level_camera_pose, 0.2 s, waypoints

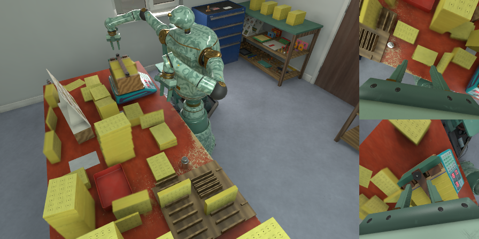R -582 812 1803, 0 100 1, 100 0 7, 39. L -114 746 998, -20 97 -15, -61 0 80, 58. Base. Camera 1156, -3 68 73, 100 4 0
R355703701500600501600500507039 L472686500480597485439500580058 B500500500

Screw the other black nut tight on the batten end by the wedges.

R359700692498600502598501520039 L472686499
